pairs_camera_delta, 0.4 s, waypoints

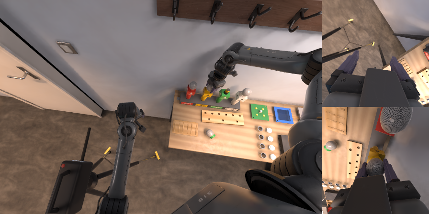R 313 -121 851, 0 36 93, -34 -88 34, 46. L -150 71 753, -6 26 96, 85 -49 19, 94. Base. Camera 968, 0 -36 -93

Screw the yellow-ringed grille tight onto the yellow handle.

R: position x=+0 y=+0 z=+0 rotation rx=+0.0 ry=+17.8 rz=+45.8 grip=-4 | L: position x=+0 y=+0 z=+0 | base forward=+0 left=+0 turn_left=+0.0
